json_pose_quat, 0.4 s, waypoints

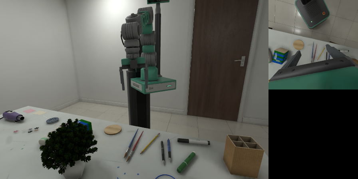R 412 -273 241, -3 5 -100, 33 95 4, 106. Camera 1009 -512 392, -90 35 -25, 37 93 -4
{"arm": {"position": [0.412, -0.273, 0.241], "rotation": [0.017, -0.164, -0.986, -0.021], "gripper": 0.106}}

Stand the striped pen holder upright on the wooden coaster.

{"arm": {"position": [0.390, -0.428, 0.183], "rotation": [0.030, -0.288, -0.957, -0.021]}}
